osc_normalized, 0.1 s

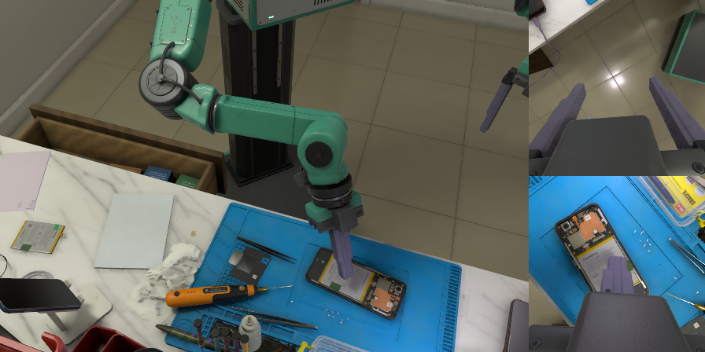R 606 -179 53, 49 0 -87, 0 -100 0, 0. L 575 148 195, 4 -14 -99, -94 -34 0, 80. Camera 903 -479 786, -57 28 -77, 44 90 0

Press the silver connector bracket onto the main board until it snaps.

[0.070, 0.056, -0.028, -0.003, -0.017, -0.076, 0.99, 0.001, 0.002, -0.001, 0.000, 0.000, 0.000, -1.00]
